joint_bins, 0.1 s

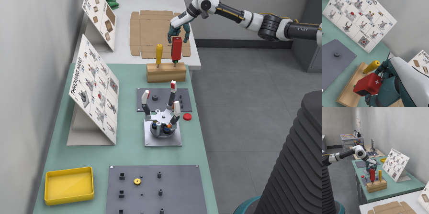R joints 29 62 70 63 -72 -14, 472 -651 217, 0 0 -100, 100 -9 0, 36, tips 15 12 124, 15 82 125, 6 44 75, -10 40 66, -22 39 60. Torso joints 398. Base. Camera 916 667 1013, -21 -72 -66, -97 23 6

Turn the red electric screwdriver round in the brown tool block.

128 128 128 128 128 128 53 128 133 128 128 123 128 128 128 128 128 128 128 128 128 128 128 128 128 128
